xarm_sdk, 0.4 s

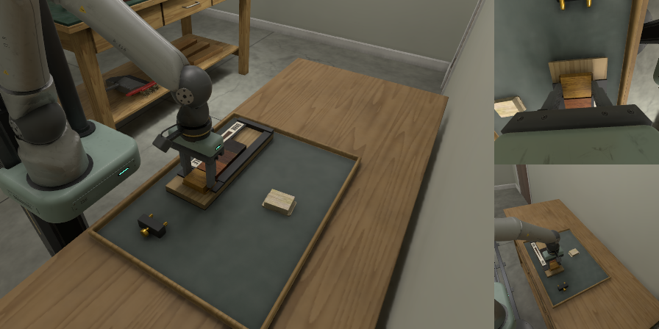R 437 101 48, 0 0 -100, -100 0 0, 55. Camera 815 -337 578, -38 66 -65, 85 52 3
arm.set_servo_cartesian([437.2, 100.9, 47.8, -179.9, -0.2, -90.0])
arm.set_gripper_position(425)

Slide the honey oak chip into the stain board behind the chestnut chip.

arm.set_servo_cartesian([437.4, 145.7, 47.8, -179.9, -0.2, -90.0])
arm.set_gripper_position(348)
